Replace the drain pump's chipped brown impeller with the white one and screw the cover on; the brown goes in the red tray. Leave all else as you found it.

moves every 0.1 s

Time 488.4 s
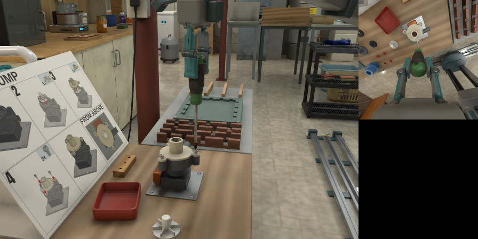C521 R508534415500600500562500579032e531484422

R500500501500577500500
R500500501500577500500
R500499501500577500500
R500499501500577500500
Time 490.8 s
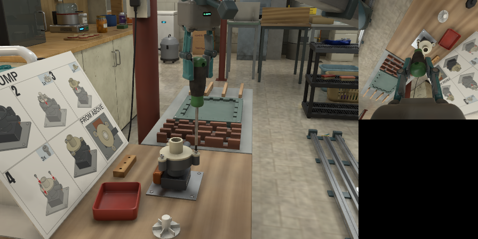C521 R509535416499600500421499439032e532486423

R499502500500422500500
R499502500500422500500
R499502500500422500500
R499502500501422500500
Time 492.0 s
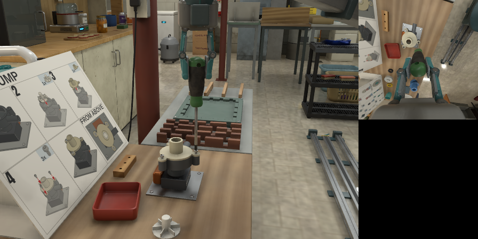C521 R508535416500600500598500519032e531486422

R500501499500422500500
R500501499500423500500
R501501499500423500500
R501501500500423500500
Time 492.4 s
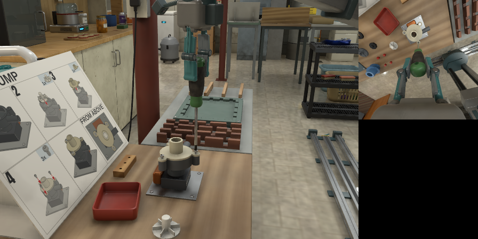C521 R508535415500600500546500589032e531486422

R501501500500427500500
R500501500500448500500
R500501500500472500500
R500501500500490500500
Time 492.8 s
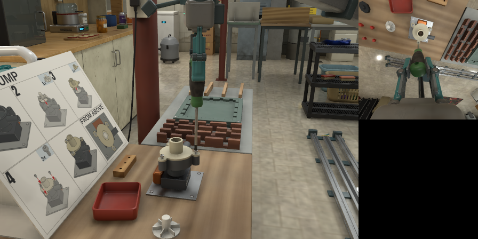C521 R508535415500600500491500600032e531486422

hold
hold
hold
R500498500
R500494501500501500500
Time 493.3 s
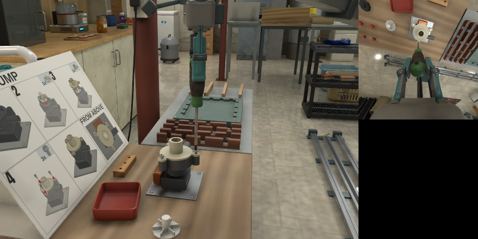C521 R508535415500600500490500600032e531486422

R501488502501504503500
R504483505501508506500
R508482509503515512500
R511484513504522517500
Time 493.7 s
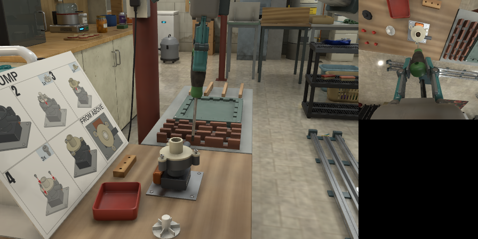C521 R510530417492600502501498600032e535482423

R515492516504527523500
R518499517503531528500
R520509518502531532500
R521518518500530534500
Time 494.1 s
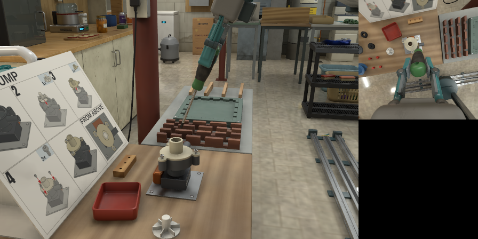C521 R515530423463592513536501593032e556485423

R520529518500527536500
R520539517499523538500
R520550515501518538500
R519558514504512537500
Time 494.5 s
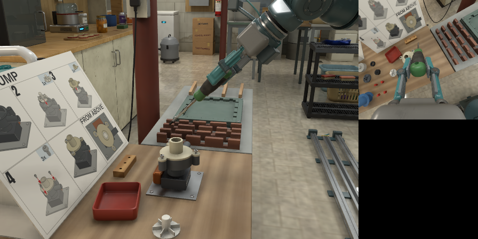C521 R522544429433569526554522581032e580506424

R516564512509505534500
R514568510514500529500
R511569507519496524500
R508569506523494519500
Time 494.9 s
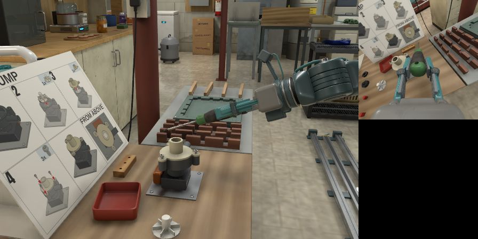C521 R526566433414537535546527584032e596540424

R506568504525493515500
R504568504527494513500
R503561504524495510500
R501552503520497508500
